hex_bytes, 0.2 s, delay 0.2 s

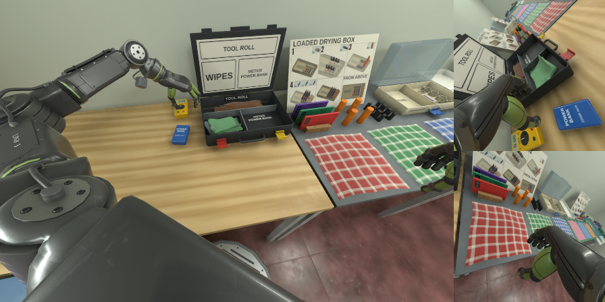R 483 343 193, 2 100 3, 48 -3 88, 60, tips 15 9 124, 21 85 125, 4 84 125, -13 85 122, -28 86 109. L -162 388 531, 3 100 9, -98 4 -18, 57, tips 15 -11 124, 21 -83 125, 4 -84 125, -13 -84 122, -28 -86 109. Base. Head 28 52. Camera 505, 0 79 61, 100 0 0

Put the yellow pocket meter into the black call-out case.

8008008008008008005EA8008008008008008008008008008008008008008008006C987587C7FE7A880543580C8228008007DF8008007DF8008007DF80080A7DC7F0800800800800800
